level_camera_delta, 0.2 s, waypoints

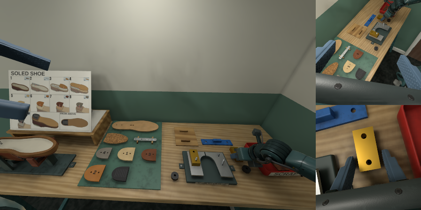R 382 512 352, 4 86 51, 100 -1 -6, 48. L -188 66 170, 72 56 42, 35 23 -91, 110. Base. Camera 532, 0 54 84, 100 0 0

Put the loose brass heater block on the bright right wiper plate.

R500504502500500500500 L500500500 B500500500
